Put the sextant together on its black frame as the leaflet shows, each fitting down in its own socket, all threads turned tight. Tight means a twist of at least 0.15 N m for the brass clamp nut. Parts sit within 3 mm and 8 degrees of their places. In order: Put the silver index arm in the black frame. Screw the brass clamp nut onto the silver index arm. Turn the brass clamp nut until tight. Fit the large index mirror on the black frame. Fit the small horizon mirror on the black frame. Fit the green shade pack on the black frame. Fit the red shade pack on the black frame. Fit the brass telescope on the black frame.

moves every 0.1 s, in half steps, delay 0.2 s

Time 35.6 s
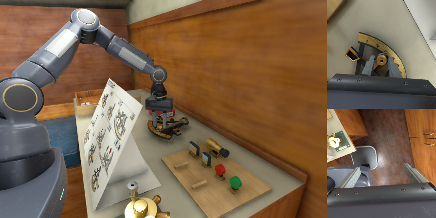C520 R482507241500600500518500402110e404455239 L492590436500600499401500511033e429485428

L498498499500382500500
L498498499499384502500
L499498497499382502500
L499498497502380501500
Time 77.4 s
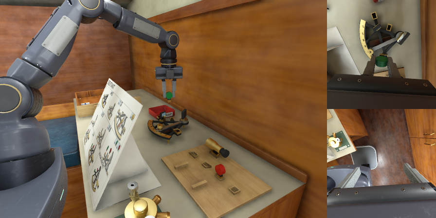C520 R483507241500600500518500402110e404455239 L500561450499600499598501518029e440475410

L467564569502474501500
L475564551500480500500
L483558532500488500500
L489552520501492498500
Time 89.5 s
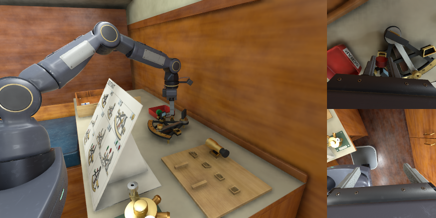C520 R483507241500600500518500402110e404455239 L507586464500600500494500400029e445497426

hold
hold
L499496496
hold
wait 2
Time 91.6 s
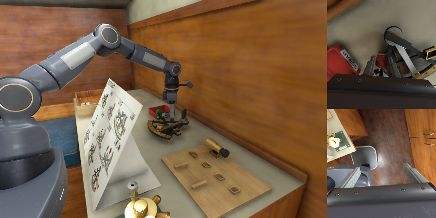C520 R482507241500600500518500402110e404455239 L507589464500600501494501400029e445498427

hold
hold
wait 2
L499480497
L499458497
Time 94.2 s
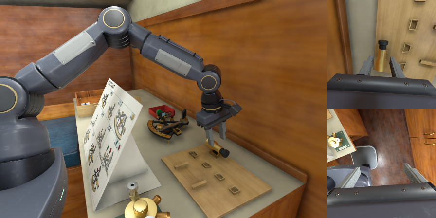C520 R483507241500600500518500402110e404455239 L543585390520597510412522457042e463491398

L497498501
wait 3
L497498501
L497498503
hold
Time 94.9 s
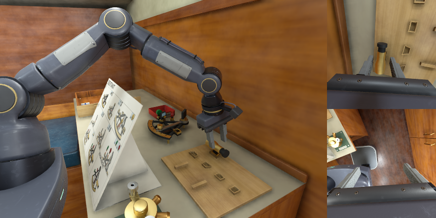C520 R483507241500600500518500402110e404455239 L543586389520597510412523458042e464491398

hold
hold
L501510503
L503522503500502500500
L505530504
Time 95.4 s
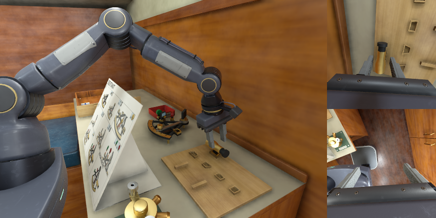C520 R483507241500600500518500402110e404455239 L543586390520597510412523458042e464491398

L505530504
L503522503
L501514503
L500506500
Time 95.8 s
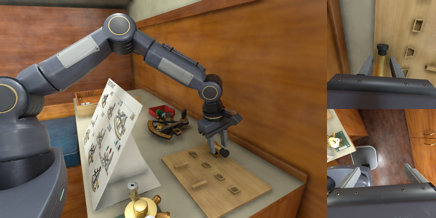C520 R483507241500600500518500402110e404455239 L545593391520597510412522459042e466496398

hold
hold
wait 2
L498498499498500499460
L498498499498500499460
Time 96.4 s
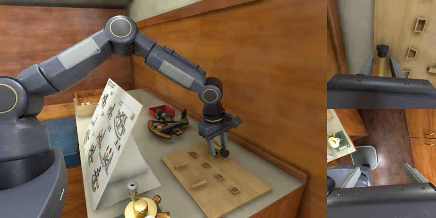C520 R483507241500600500518500402110e404455239 L545594391520597510412523458042e467496398

L497498501500500500460
L497498501500500500467
hold
hold
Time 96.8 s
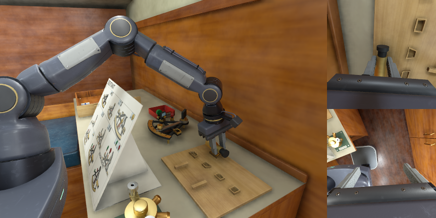C520 R483507241500600500518500402110e404455239 L545594391520597509412522458027e467496399

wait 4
L498484499
L494468504
L477456526
L454456552
L431462577500498500500
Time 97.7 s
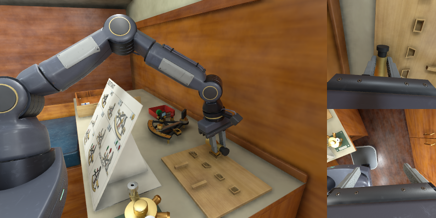C520 R483507241500600500518500402110e404455239 L545591391520597509412522458027e465495399

L419470588
L419480589
L424486585
L434492573
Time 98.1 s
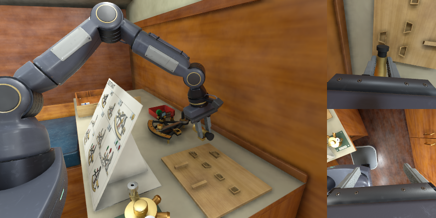C520 R482507241500600500518500402110e404455239 L530583407521597509412523458027e450483410

L445496560500498500500
L455502549
L465506537
L476510524
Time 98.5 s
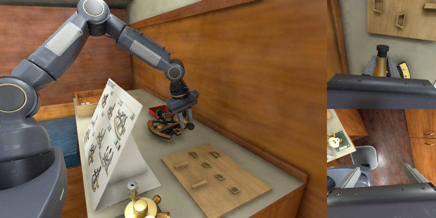C520 R482507241500600500518500402110e404455239 L518582421521597509413523457027e441480415

L486510512
L494506504
hold
L498498499
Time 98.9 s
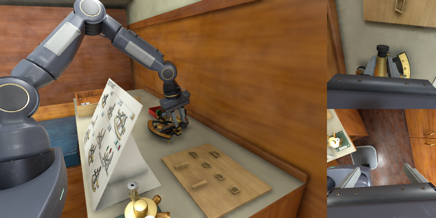C520 R483507241500600500518500402110e404455239 L513584427520597509413523457027e438480417

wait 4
L499498497
hold
hold
hold
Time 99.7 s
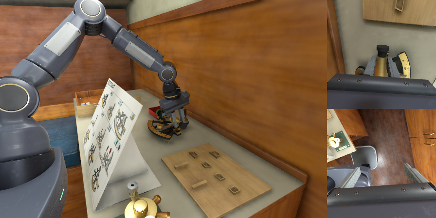C520 R482507241500600500518500402110e404455239 L513584427520597509413523457027e438480417

L498500499
L498502499
L498506499
L498506499
L498506499
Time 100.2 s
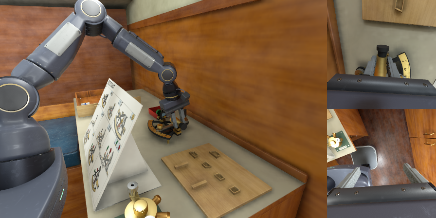C520 R482507241500600500518500402110e404455239 L513585427520597509413522457027e439480417

L498506499
L498508499
L498508499
L498504499
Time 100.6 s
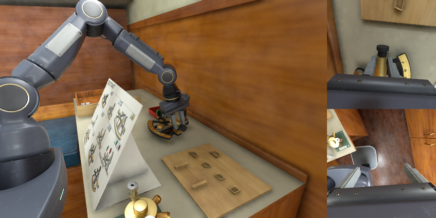C520 R482507241500600500518500402110e404455239 L513587427520597509413522457027e439481418

hold
hold
L499500497500500500512
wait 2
L498500499
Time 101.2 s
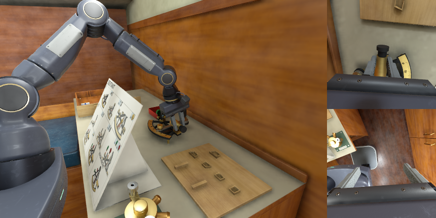C520 R482507241500600500518500402110e404455239 L513588427520597510413522457027e440482418

hold
hold
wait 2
L498480499
L498460499
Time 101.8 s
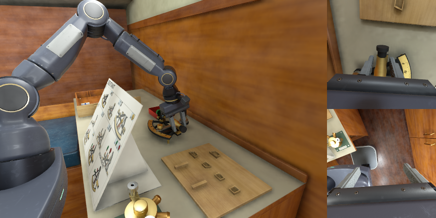C520 R482507241500600500518500402110e404455239 L513588427520597509413522457039e440482418

L492432499
L482410498499500502500
L459392497498500506500
L438386497495500509500
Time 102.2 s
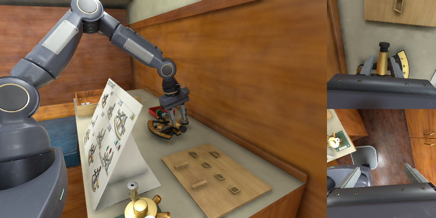C520 R483507241500600500518500402110e404455239 L512578427520597510413522457039e436478417

L423386498494500513500
L415392498493500515500
L413406497493500515500
L415416498494500513500
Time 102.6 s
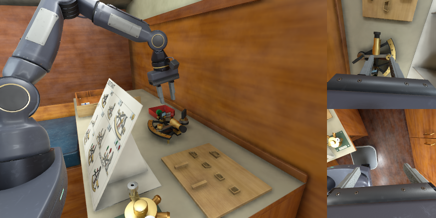C520 R482507241500600500518500402110e404455239 L499555426514599506411515456039e422467412

L423428496494500511500
L434440498494500511500
L444454499497500510500
L456464499498500508500
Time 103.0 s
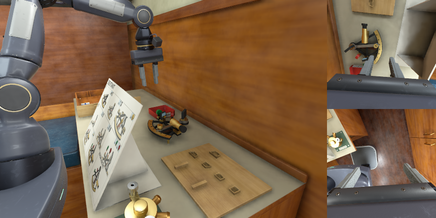C520 R482507241500600500518500402110e405455239 L481537425505600502410505456039e405459404

L469474498498500506500
L481484500497500503500
L489492501
hold
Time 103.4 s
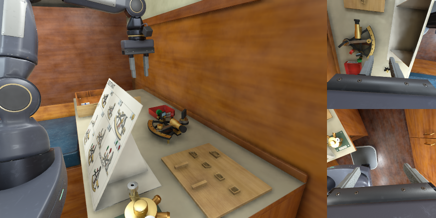C520 R482507241500600500518500402110e405455239 L474531425501600500410501456039e401457401

hold
L498500499
hold
hold
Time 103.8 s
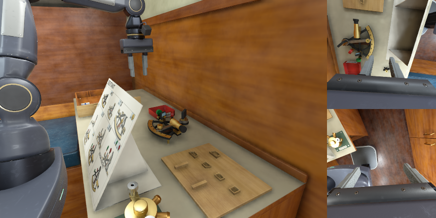C520 R482507241500600500518500402110e405455239 L474531425500600500410500456039e401457401

hold
hold
hold
hold
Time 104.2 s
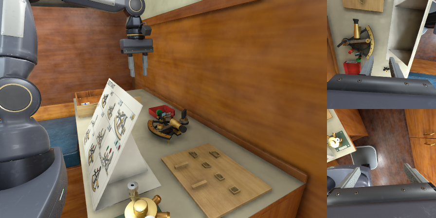C520 R482507241500600500518500402110e405455239 L474531425500600500410500456039e401457401

done
